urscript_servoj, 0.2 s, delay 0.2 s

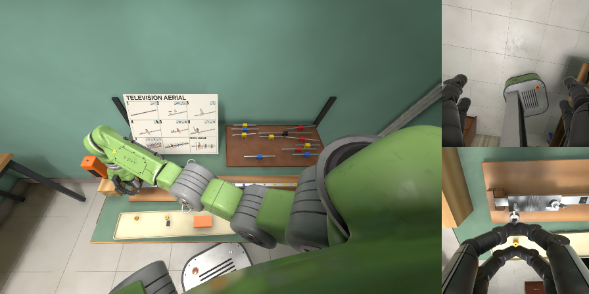R joints -39 30 40 30 143 132 -73, 472 176 102, -18 8 -98, -42 -91 0, 0, tips 18 -6 146, 18 7 146, -18 5 146, -18 -5 145. L joints 100 -34 83 67 68 -157 131, 20 541 134, 0 0 -100, 96 -28 0, 126, tips 18 74 147, 18 -74 147, -18 -74 147, -18 74 147. Torso joints 780. Base. Head -25 55. Camera 97 -28 756, 52 -24 -82, -42 -91 0
servoj([-0.6761, 0.5203, 0.6916, 0.5235, 2.4893, 2.2980, -1.2666]) # right
rq_move(255) # right
set_thumb([0.018, -0.006, 0.146]) # right
set_index([0.018, 0.007, 0.146]) # right
set_middle([-0.018, 0.005, 0.146]) # right
set_ring([-0.018, -0.005, 0.145]) # right
servoj([1.7503, -0.5918, 1.4498, 1.1716, 1.1820, -2.7359, 2.2874]) # left
rq_move(0) # left
set_thumb([0.018, 0.074, 0.147]) # left
set_index([0.018, -0.074, 0.147]) # left
set_middle([-0.018, -0.074, 0.147]) # left
set_ring([-0.018, 0.074, 0.147]) # left
set_torso([0.780])
set_base([0.000, 0.000, 0.0000])
set_head([-0.4359, 0.9611])

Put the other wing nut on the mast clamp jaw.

servoj([-0.6632, 0.5315, 0.6732, 0.5188, 2.4983, 2.2816, -1.2707]) # right
set_thumb([0.018, 0.010, 0.137]) # right
set_index([0.018, -0.017, 0.132]) # right
set_middle([-0.018, -0.016, 0.133]) # right
set_ring([-0.018, 0.017, 0.133]) # right
set_base([0.000, 0.000, -0.0001])
